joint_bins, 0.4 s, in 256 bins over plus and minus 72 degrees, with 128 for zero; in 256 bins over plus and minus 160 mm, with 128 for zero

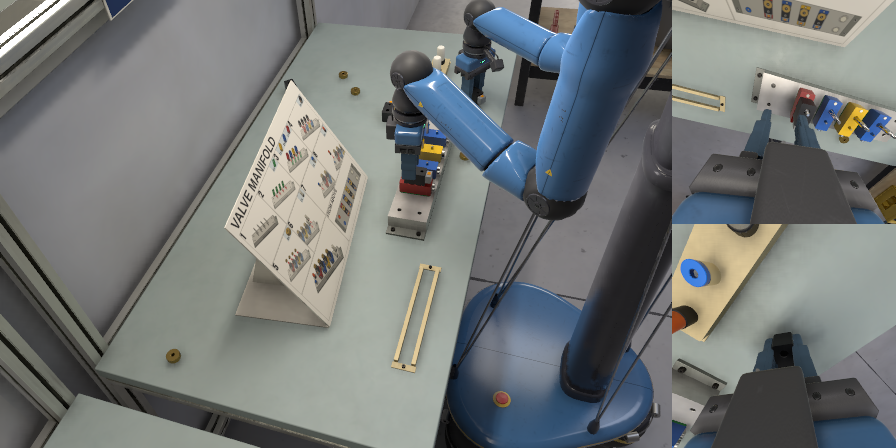R joints 36 -11 102 0 -91 -1, 310 -382 17, 0 0 -100, -57 -82 0, 26. L joints -28 -4 117 0 -113 34, 364 67 140, 0 0 -100, 12 -99 0, 36. Torso joints 831. Base. Camera 147 945 953, 28 -62 -73, -94 -33 -9

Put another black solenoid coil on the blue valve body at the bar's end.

121 126 140 128 119 130 0 128 128 128 128 128 128 97 128 128 128 128
